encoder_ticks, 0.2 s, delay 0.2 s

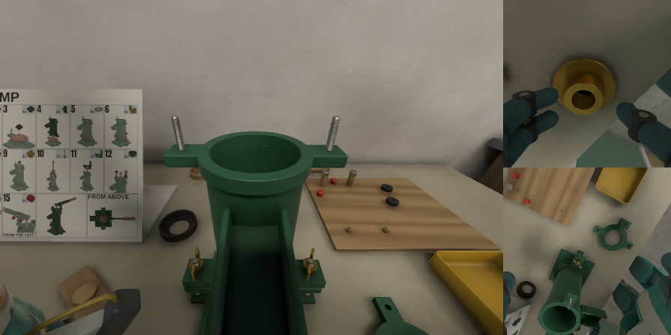R joints 98 72 -54 117 -66 105 44, 361 -198 386, 0 1 -100, -88 -48 -1, 126, tips 0 -75 146, 12 74 147, -12 74 147. L joints 109 38 -131 138 -113 48 -28, 210 169 53, -9 15 -99, -86 -50 0, 52, tips 0 35 145, 12 -34 147, -12 -34 146. Torso joints 480. Base. Head 0 30. Camera 198 0 310, 87 0 -50, 0 -100 0
3164,2867,1431,3379,1294,3240,2545,126,0,-75,146,12,74,147,-12,74,147,3287,2480,560,3619,764,2599,1734,52,0,35,145,12,-34,147,-12,-34,146,480,0,0,2048,2047,2390

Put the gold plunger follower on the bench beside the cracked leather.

3164,2867,1431,3379,1294,3240,2545,126,0,-74,146,12,74,147,-12,74,146,3240,2465,551,3590,719,2604,1748,52,0,35,146,12,-34,146,-12,-34,146,480,0,0,2048,2047,2390
